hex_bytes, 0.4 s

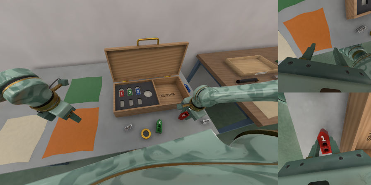R 275 530 213, -1 100 0, -37 0 93, 32. L -294 392 149, 0 100 0, 93 0 -37, 60. Base. Head -14 54. Camera 593, 0 81 58, 100 0 0

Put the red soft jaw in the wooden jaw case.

8E18D66347FE8079E6FFF800800800800800800749800800800800800
